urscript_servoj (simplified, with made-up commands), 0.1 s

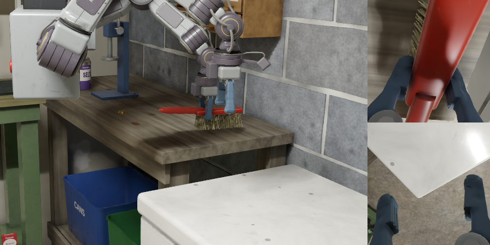R joints 154 5 -9 102 0 -51 -10, 406 -289 204, 0 0 -100, 0 -100 0, 72. L joints 123 -1 21 82 23 -40 8, 463 137 73, 0 0 -100, 19 -98 0, 31. Torso joints 691. Base. Camera 60 -1529 494, 19 95 -25, 98 -19 3
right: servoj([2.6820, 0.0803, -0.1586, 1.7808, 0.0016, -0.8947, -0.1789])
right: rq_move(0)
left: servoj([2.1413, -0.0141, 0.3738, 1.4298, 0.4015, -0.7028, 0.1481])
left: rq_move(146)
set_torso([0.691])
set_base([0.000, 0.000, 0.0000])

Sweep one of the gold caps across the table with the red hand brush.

right: servoj([2.6815, 0.0804, -0.1583, 1.7799, 0.0015, -0.8949, -0.1786])
left: servoj([2.0890, 0.0042, 0.3775, 1.3196, 0.4446, -0.7561, 0.2550])
left: rq_move(255)
